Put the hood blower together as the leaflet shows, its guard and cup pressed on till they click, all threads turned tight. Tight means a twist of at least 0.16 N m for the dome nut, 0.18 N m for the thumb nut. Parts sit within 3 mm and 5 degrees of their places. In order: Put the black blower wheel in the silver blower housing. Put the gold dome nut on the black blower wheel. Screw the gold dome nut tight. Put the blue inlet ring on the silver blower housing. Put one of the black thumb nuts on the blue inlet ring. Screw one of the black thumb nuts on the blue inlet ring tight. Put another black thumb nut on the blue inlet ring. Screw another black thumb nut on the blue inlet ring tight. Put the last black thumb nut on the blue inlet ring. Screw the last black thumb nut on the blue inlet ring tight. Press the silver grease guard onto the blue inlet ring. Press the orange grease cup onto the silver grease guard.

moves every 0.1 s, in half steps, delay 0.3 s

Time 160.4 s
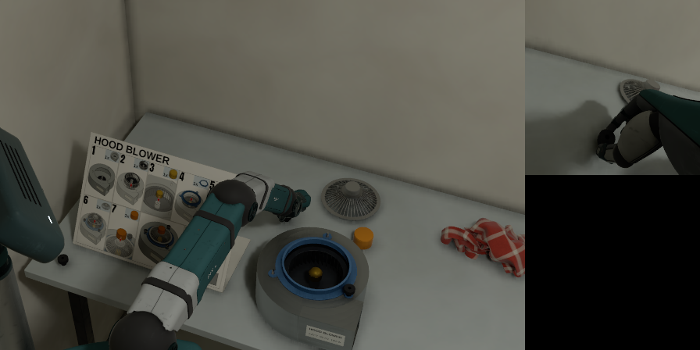C543 R531886624478594525575500566010t515528624i516563625m506544572e494781528

R500500500i502486495m500500497
hold
Rm500500497
R500496500
R500476500m500500497
R500452500
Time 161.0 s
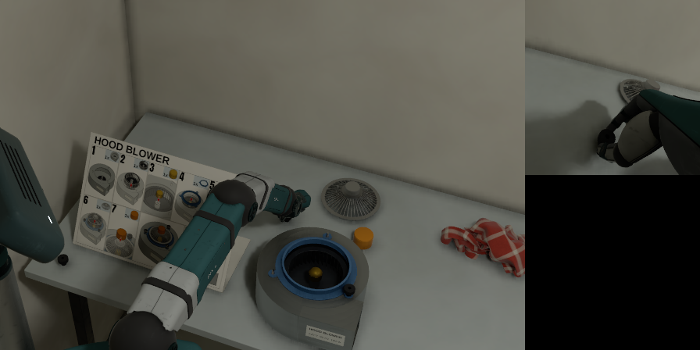C543 R531886624478594525575500566009t515529624i516563625m506544567e494781528

R500434500
R501422498t503514496m500501498
R500418496
R503418490
R509418482498502499500
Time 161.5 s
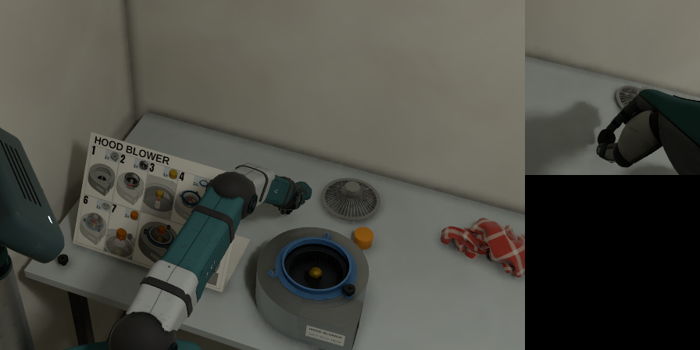C543 R531877624478594525575500566009t515529624i516563625m507544564e494773527

R516422470498504499500
R525430452500506500500
R534442436499510502500
R540460424499512502500
R544478417497512501500
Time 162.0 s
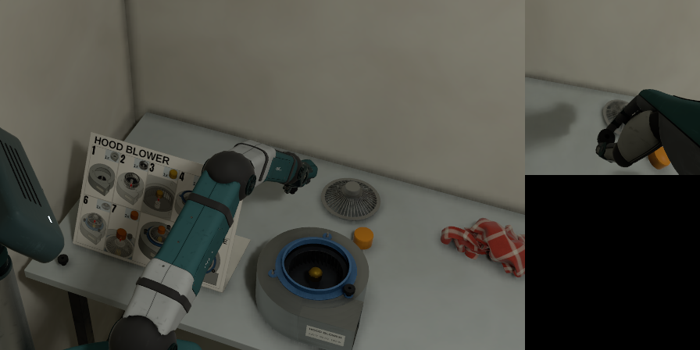C543 R533855620479594525576499565010t516529624i515563625m507545562e493754521

R547496414498514499500
R547508414500514500500
R545516420500514500500
R539518430497512501500
R528516447497508501500
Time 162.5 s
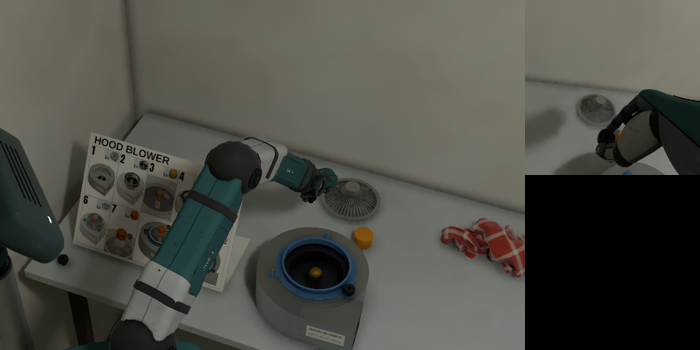C543 R544845599482594528583500556010t516529624i515563625m507545562e495739509

R518510466500506500500
R511504483
hold
hold
hold
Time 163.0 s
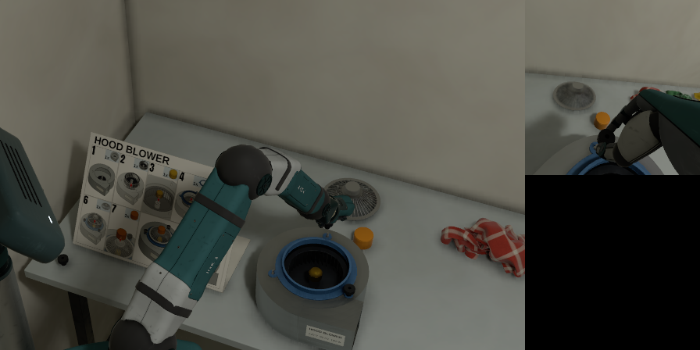C543 R553849583485594529588500547010t516529624i515563625m507545562e500736504

hold
R501510512
R502522522500498500500
R500528518
R500526509
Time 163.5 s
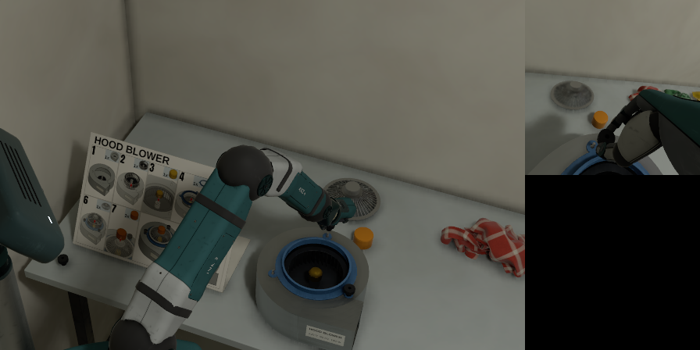C543 R553849582485594529588500547010t516529624i515563625m507545562e500736503

R499520502t501515496
R500514500
R500512500
R500510500
R500506500
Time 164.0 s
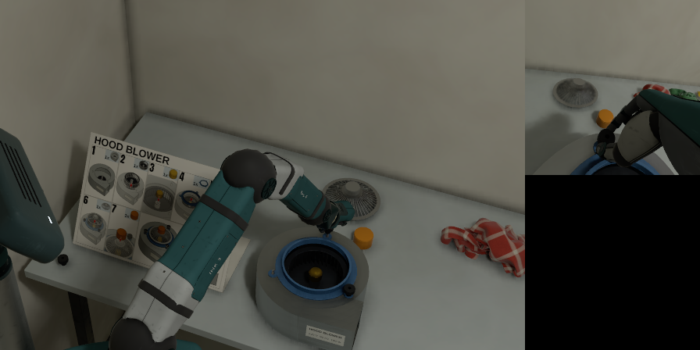C543 R553856586484594529588500548010t516529624i515563625m507545562e502742507

hold
hold
R501504498
R500510500t501511497i501490497
Rt500504499i500497499
R500502500t500499500i500501500
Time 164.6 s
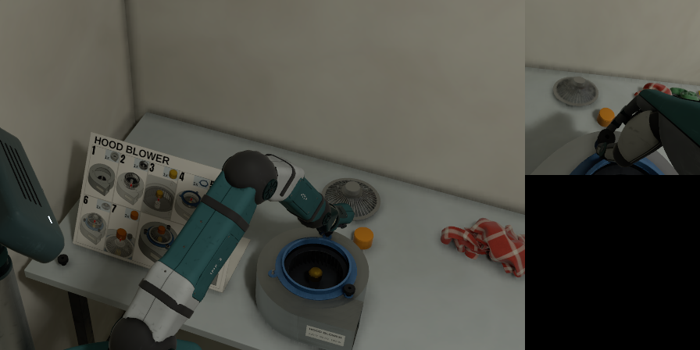C543 R553858586484594529588500548010t515529624i515563625m507545562e502743508

Rt500497500i500503500
Rt500495500i500504500
Rt500494500i500506500m500499505
Rt500496500m500498507
Rm500499508
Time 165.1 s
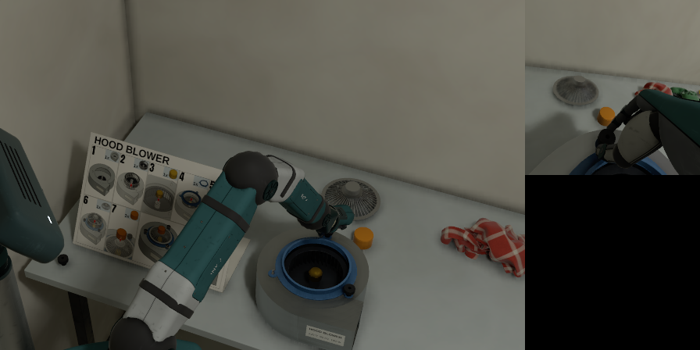C543 R553859586484594529588500548014t515527624i515565625m507545562e503744508

Rm500500506
Rm500500505
R500500500498498499500m500500502
R499500502489486494500m500500502
R498500504480472487500
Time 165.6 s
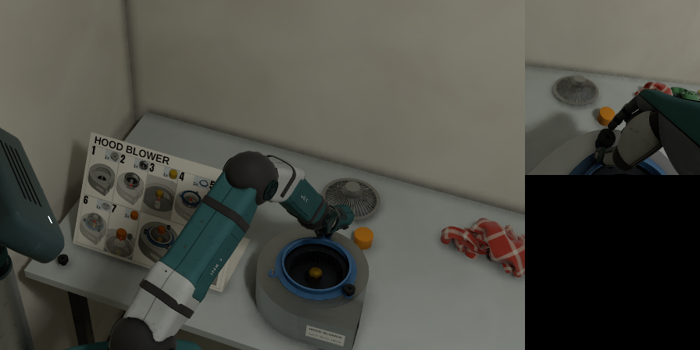C543 R553859586484594529588500548020t515522624i515571625m507544571e503744508

R497500505476462481500
R496500507475456478500
R497500505477458479500
R496502503483466482500
R499498506491480491500t497497501
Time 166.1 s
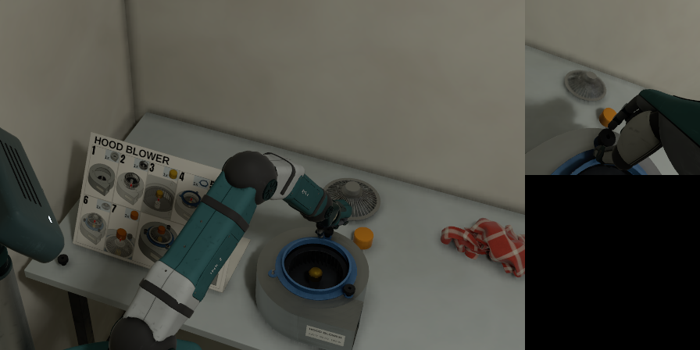C543 R553859586491599512575499567018t517524624i515571625m507543574e502744509

R503496511497494496500t496496501
R501500519500498500500
R497504523500498500500
R496504525500496500500
R499504524
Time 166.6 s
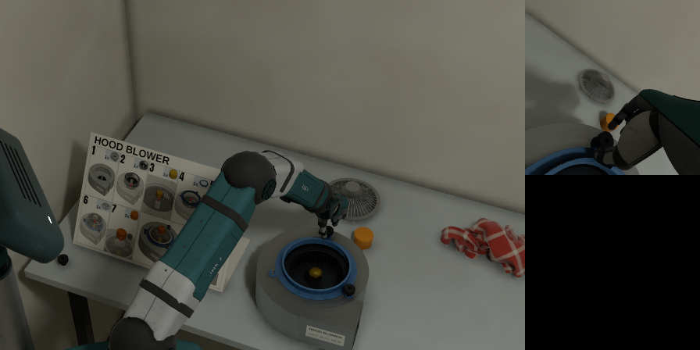C543 R554859588500600500559500581021t514521625i515571625m507543574e502746510

R506502523t503508499
R512502520t503511499
R518502516t501513498
R523502512503502499500t498514498
R525500504t495513498
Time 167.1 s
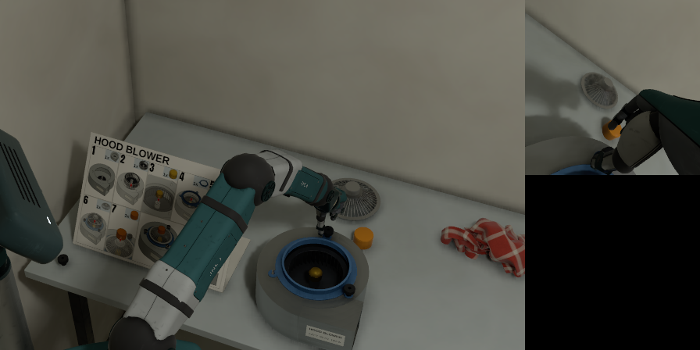C543 R554859593500600499557501582029t516513625i515571625m507543574e502749513

R524500492501504498500t493508499
R519500485t493502500
R513502484500504500500t494498500
R505500482t497496501
R500500479t499494501
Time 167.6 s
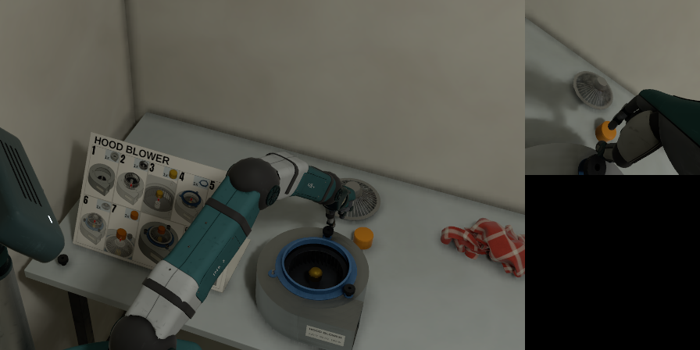C543 R560859594500600500560500580012t516530623i515571625m507543574e504752513

R495500479t501493501
R489500483t502493501
R484496487t503492501
R480494492t504493501
R479494498500498500500t505494501
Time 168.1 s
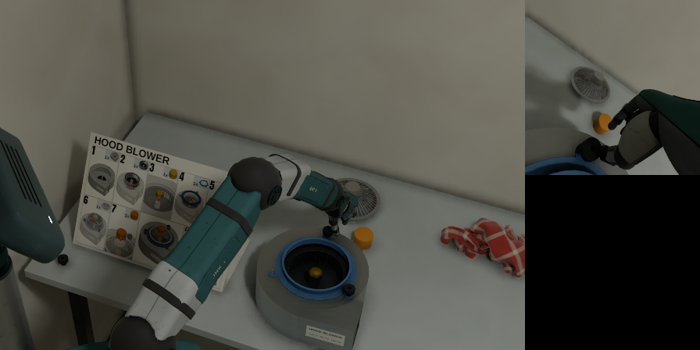C543 R560860589500600500561500579015t512527623i515571625m507543574e505750511

R478496507500496500500t506496501
R479502514t506499501
R484506518500498500500t506501500
R493506521500498500500t505504500
R500502522500498500500t503505499
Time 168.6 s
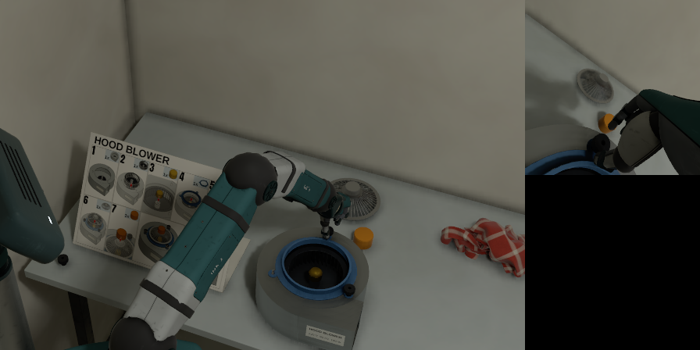C543 R555859588500600500559500581025t513517625i515571625m507543574e502747510

R505500521t501506499
R511500517t499507499
R518500514t497507499
R521500507500502500500t496505500
R521500500t495504500
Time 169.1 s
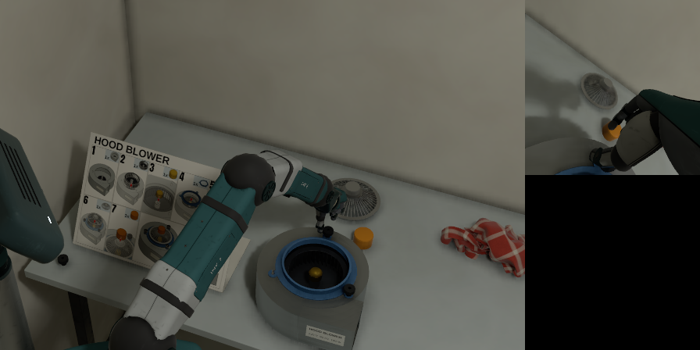C543 R554860594500600500558500582023t520519625i515571625m507543574e502750513

R522500493500502500500t493502500
R519500485500504500500t492499500
R514502482t493497500
R506502480500502500500t494495500
R498502478500502500500t497493500
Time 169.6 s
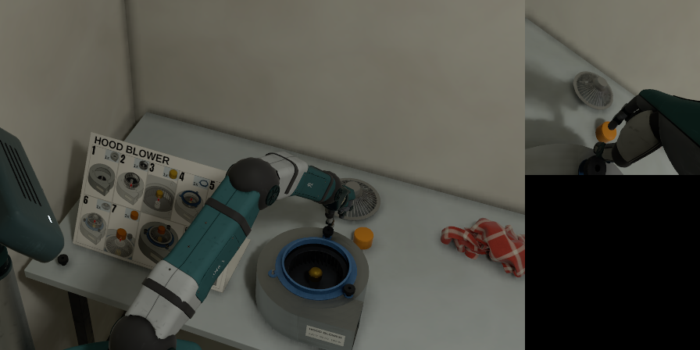C543 R560859595500600500559500580014t518528624i515571625m507543574e504752513

R493500478t499494501
R488500480t501493501
R482496486t502494501
R481494492500498500500t503496501
R480496499t504498500
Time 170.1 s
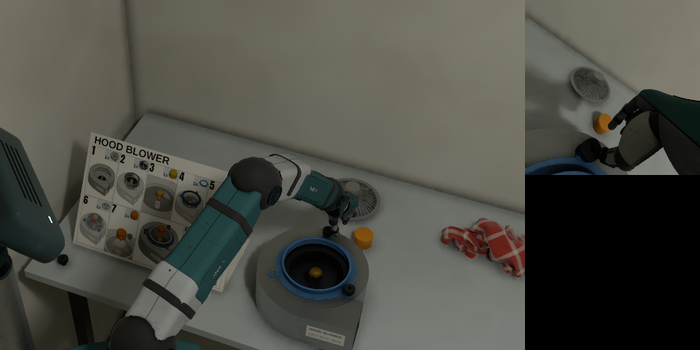C543 R560860589500600500561500579018t511524624i515571625m507543574e505750511

R478498507500496500500t505499500
R480502512500496500500t506501500
R486506518500496500500t505503500
R493506521t505504500
R500502522t504506500
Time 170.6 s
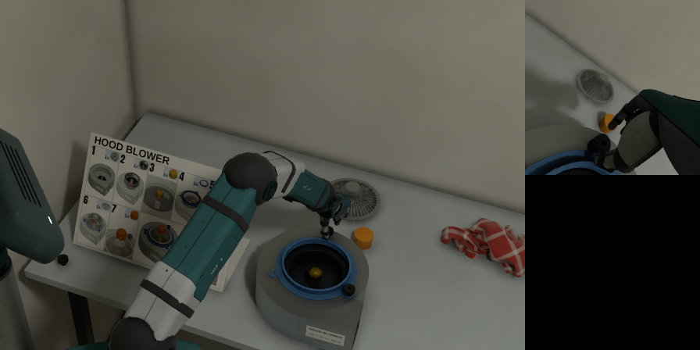C543 R555859588500600500559500581025t512517624i515571625m507543574e502747510

R507500522t503508500
R512500520500500500500t501509499
R517500516t499509499
R520500508t497508499
R524500501500502500500t496506499
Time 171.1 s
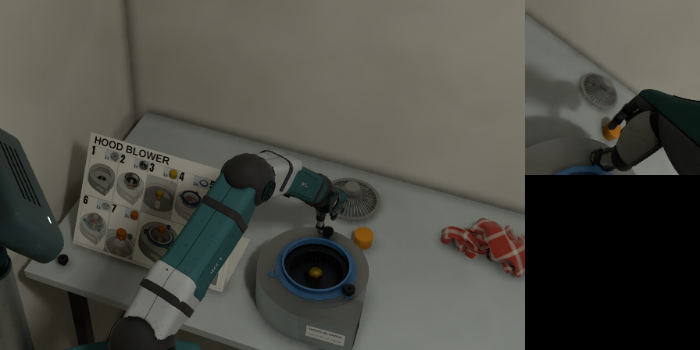C543 R554860594500600500558500582024t519518625i515571625m507543574e502749513

R526500493500504500500t494503500
R521500486500504500500t493499500
R514500482500504500500t494497500
R506500480t496495500
R501502480501502498500t498494501
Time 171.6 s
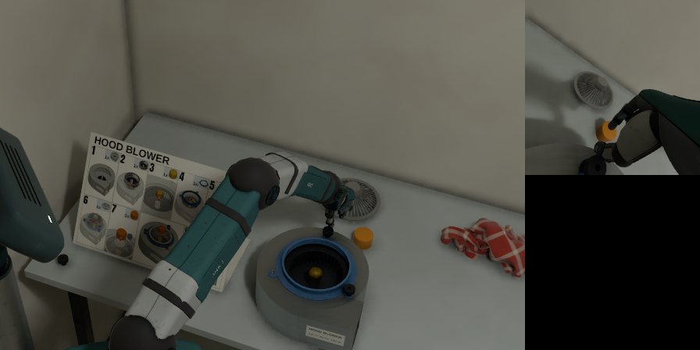C543 R559859594500600500559500581013t518529624i515571625m507543574e504752513

R499502486t499492501
Rt500493501
Rt501493501
Rt502494501
Rt503494501
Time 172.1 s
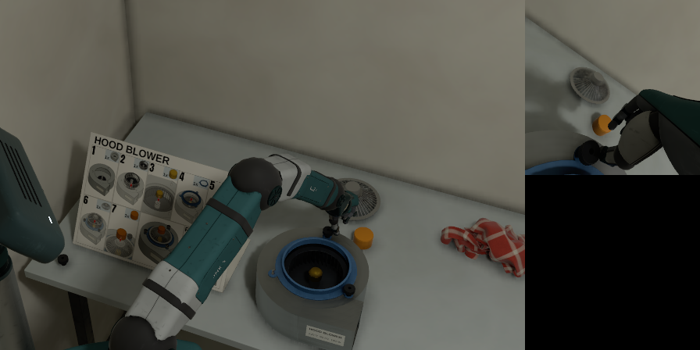C543 R561859590500600500561500579016t512526624i515571625m507543574e505750511

R497500496
R492500489t504495500
R487500486t505495500
R481496488500500500500
R479494493500498500500t506496501
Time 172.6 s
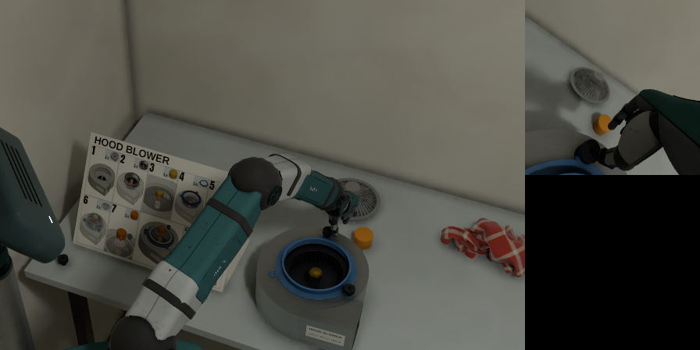C543 R560859590500600500561500579020t512522624i515571625m507543574e504750511

R478494502t507498501
R482498509500498500500t506501500
R484504514500496500500t506503500
R487506520t504505500
R495504522500498500500t502506500
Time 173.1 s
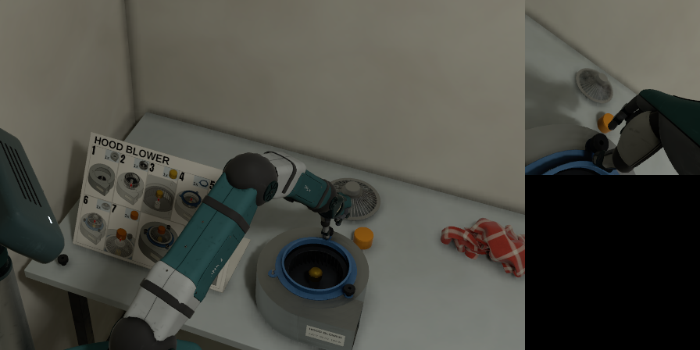C543 R556859588500600500560500580025t515517625i515571625m507543574e503747510

R500500521t500505500
R508498520t498506499
R512500515t497506499
R519500512t496505499
R522500505500502500500t495505499
